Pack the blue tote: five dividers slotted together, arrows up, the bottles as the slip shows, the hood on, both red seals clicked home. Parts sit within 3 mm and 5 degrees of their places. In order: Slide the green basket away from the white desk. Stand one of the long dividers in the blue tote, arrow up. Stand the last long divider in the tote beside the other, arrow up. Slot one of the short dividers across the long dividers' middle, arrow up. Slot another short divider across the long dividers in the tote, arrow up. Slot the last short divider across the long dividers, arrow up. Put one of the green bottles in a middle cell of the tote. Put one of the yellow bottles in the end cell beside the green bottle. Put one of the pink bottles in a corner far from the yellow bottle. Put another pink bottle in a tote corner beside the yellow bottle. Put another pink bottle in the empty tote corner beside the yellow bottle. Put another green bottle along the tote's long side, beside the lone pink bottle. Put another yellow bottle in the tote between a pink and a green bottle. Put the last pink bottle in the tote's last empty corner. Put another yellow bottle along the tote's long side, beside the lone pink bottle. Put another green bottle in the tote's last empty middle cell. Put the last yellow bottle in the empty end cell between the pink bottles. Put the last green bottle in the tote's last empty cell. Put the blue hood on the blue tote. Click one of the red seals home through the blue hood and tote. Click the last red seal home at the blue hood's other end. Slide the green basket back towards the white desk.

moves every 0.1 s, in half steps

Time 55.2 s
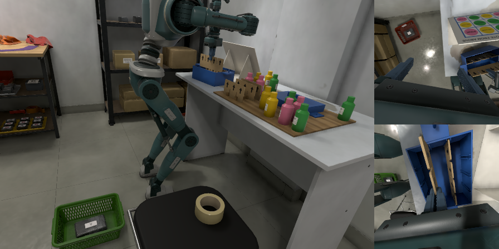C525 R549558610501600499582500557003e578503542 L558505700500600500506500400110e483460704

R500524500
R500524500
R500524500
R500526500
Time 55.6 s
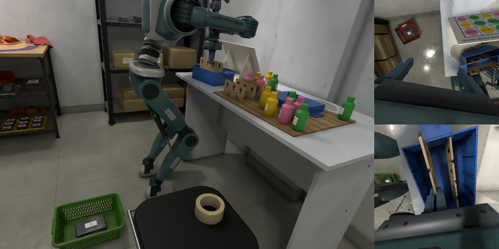C525 R549563610501600499582500557003e577505542 L558505700500600500506500400110e483460704

R500538500
R500550500
R500556500
R500552500500500500517
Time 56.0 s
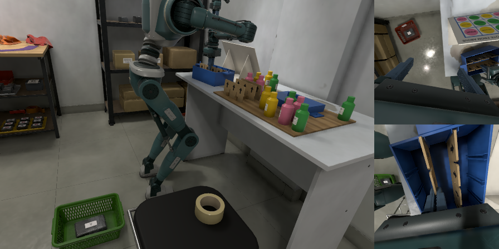C525 R549573610501600499582500557003e577510542 L558505700500600500506500400110e483460704

R500532500
hold
hold
hold
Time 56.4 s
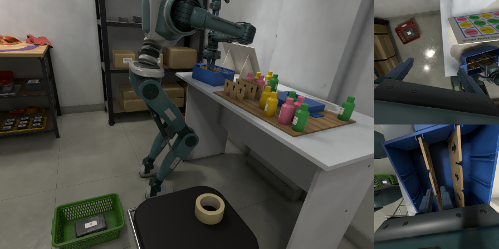C525 R549576610501600499582500557020e576512542 L558505700500600500506500400110e483460704

R500500500
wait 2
R500468500
R503436496
R512414480
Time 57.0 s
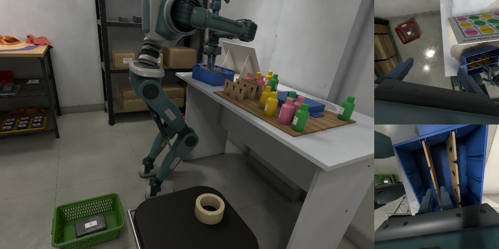C525 R549568609501600499582500557020e577509541 L558505700500600500506500400110e483460704

R522414460500502500500
R537438432500504500500
R550470409500506500516
R557492397500508500500
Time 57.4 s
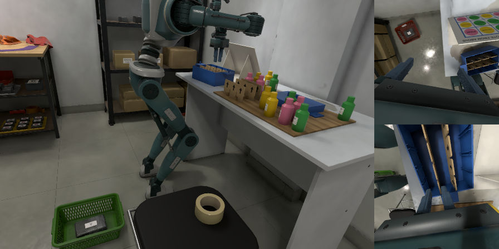C525 R558556594501600500584499555029e579502526 L558505700500600500506500400110e483460704

R556498395500508500500
R556500395500506500500
R557500397498506501500
R557500397498506501500
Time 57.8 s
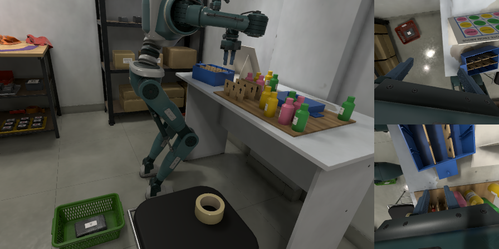C525 R570556572501600500586500550036e574501500 L558505700500600500506500400110e483460704

R557500397500508500500
R556500395500508500500
R557500397500506500500e443484419
R556500399500506500500
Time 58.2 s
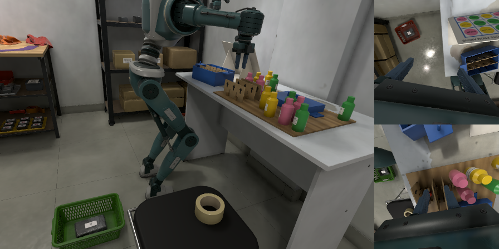C525 R582556550500600501589499546036e562499480 L558505700500600500506500400110e483460704

R554498405500506500500
R544498419497506499500
R532500441497504499500
R518500469
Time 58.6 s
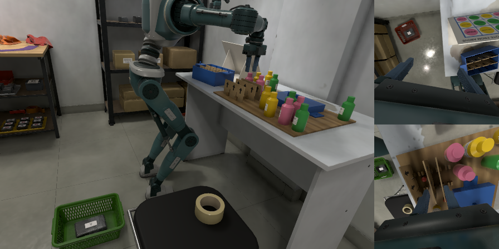C525 R590556535500600500590500543036e553498470 L558505700500600500506500400110e483460704

hold
hold
R500500500
R497506499500502500486
R487526496
